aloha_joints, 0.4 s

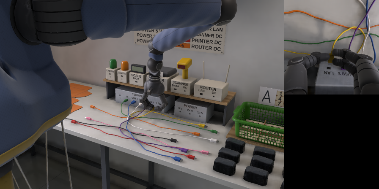R joints 94 38 -119 101 -56 -7 61, 779 -216 40, 12 6 -99, 1 100 6, 6, tips 0 -17 159, 15 11 160, -15 13 160. Torso joints 779. Base. Camera -550 -763 662, 85 39 -35, 42 -91 0
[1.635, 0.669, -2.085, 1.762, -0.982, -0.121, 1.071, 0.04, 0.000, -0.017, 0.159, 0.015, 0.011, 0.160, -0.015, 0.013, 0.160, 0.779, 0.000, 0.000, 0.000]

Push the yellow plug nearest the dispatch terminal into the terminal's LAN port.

[1.631, 0.668, -2.084, 1.757, -0.978, -0.126, 1.068, 0.00, 0.000, -0.003, 0.151, 0.015, 0.001, 0.154, -0.015, 0.000, 0.154, 0.779, 0.000, 0.000, 0.000]
